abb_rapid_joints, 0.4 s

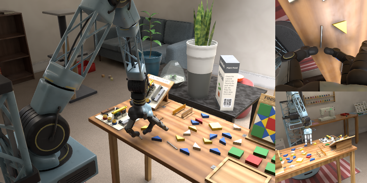R joints 6 31 14 130 -25 20 51, 554 51 28, 3 -1 -100, 93 -37 3, 16, tips 0 -21 158, 30 125 157, 0 19 160, -30 125 157. Torso joints 435. Base. Camera -212 -713 754, 64 65 -41, 71 -71 -2
MoveAbsJ [6.2,31.4,14.3,129.6,-24.9,19.7,51.3], vmax, fine, tool0;
g_MoveTo 16.1;
Set_thumb [0.0,-20.9,157.8];
Set_index [30.3,124.8,156.9];
Set_middle [0.0,18.5,160.3];
Set_ring [-30.3,124.9,156.9];
Set_torso [434.8];
Set_base [0.0,0.0,0.0];

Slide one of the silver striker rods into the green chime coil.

MoveAbsJ [4.2,34.0,11.9,129.5,-26.2,16.9,52.4], vmax, fine, tool0;
g_MoveTo 16.2;
Set_thumb [0.0,-21.1,158.3];
Set_index [30.3,124.2,157.4];
Set_middle [0.0,19.0,160.2];
Set_ring [-30.3,124.6,156.8];
